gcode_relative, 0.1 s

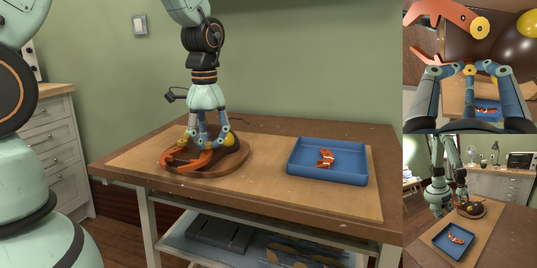R 374 -94 80, 0 0 -100, 97 -24 0, 21, tips 0 -19 146, 16 9 146, -16 9 146. Base. Camera -186 -430 331, 80 50 -33, 52 -85 -5

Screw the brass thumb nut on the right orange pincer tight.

G91 G1 X0.0 Y0.0 Z-0.4 A0.0 B0.0 C-12.3 S6.7
